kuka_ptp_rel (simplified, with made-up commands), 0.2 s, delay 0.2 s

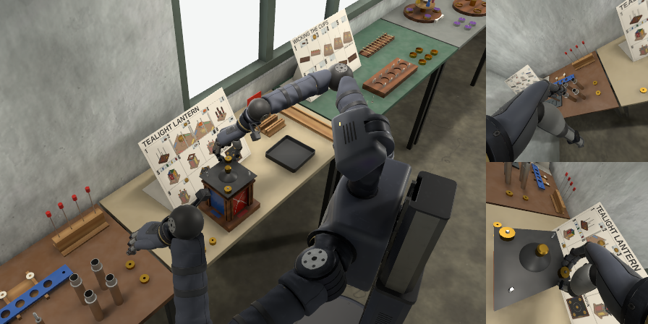R joints 109 56 -107 115 79 -53 35, 528 -171 187, 0 0 -100, 87 50 0, 27, tips 15 25 124, 24 68 126, 7 67 126, -10 42 58, -22 41 53. L joints 67 63 -18 119 76 -113 38, 443 343 347, 0 0 -100, -100 0 0, 96, tips 15 12 123, 21 -106 124, 4 -106 125, -13 -107 122, -28 -104 102. Torso joints 607. Base. Camera -26 826 1287, 32 -64 -70, -90 -45 0

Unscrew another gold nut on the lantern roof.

R: PTP_REL {A1 0.54, A2 -7.01, A3 -0.24, A4 -0.66, A5 -1.77, A6 -14.35, A7 24.65}
R: SET_index({index_x 0.0, index_y -1.2, index_z 0.0})
R: SET_ring({ring_x 0.1, ring_y 0.0, ring_z 1.2})
R: SET_little({little_x 0.6, little_y -1.0, little_z 2.5})
L: PTP_REL {A1 -0.08, A2 0.07, A3 0.07, A4 -0.01, A5 0.03, A6 0.06, A7 -0.05}
